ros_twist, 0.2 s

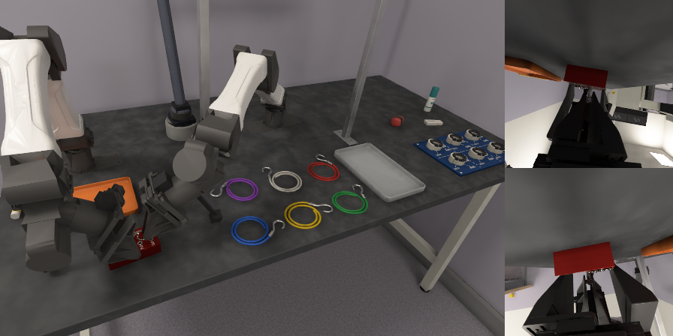R 399 -253 18, -2 77 -63, -100 -3 0, 60. L 407 -216 43, -14 -83 -54, 99 -16 -1, 11. Camera 891 -290 556, -68 43 -59, 49 87 7

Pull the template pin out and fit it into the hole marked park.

right_twist: {linear: {x: 0.000, y: 0.000, z: 0.000}, angular: {x: 0.00, y: 0.00, z: 0.00}}
right_gripper: {position: 0.050}
left_twist: {linear: {x: 0.000, y: 0.000, z: 0.000}, angular: {x: 0.00, y: 0.00, z: 0.00}}
left_gripper: {position: 0.001}
